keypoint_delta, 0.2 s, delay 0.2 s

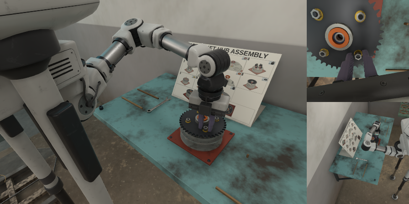R 145 395 429, -1 100 0, 86 1 -51, 20. Base. Camera 500, -5 55 83, 100 9 0

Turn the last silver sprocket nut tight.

R500500500517500490483500510 B500500500
